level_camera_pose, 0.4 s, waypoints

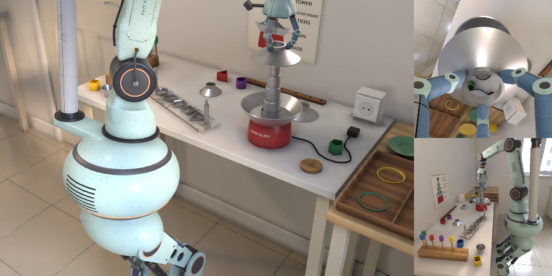R 209 499 1364, 1 100 1, 60 -1 80, 50, tips 0 -33 146, 29 17 146, -29 17 146. Base. Camera 828, 0 52 86, 100 0 0
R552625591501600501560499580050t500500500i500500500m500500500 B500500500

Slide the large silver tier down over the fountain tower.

R552646591502600501560498580036t500515495i481489492m520489492
